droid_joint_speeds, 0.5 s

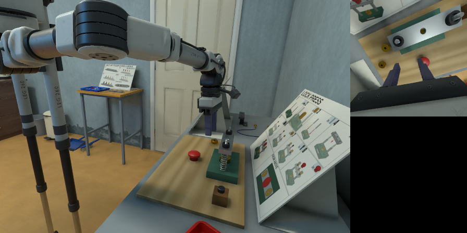R joints 5 98 -100 87 94 -79 -100, 714 349 117, 9 0 -100, 2 -100 0, 47. Torso joints 648. Base. Camera 901 -260 352, -46 84 -29, 87 49 4

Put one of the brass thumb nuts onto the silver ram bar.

[-0.59, -0.23, -0.03, -0.71, 0.05, -0.03, -0.62, 0.57, -0.006, 0.000, 0.000, 0.000]
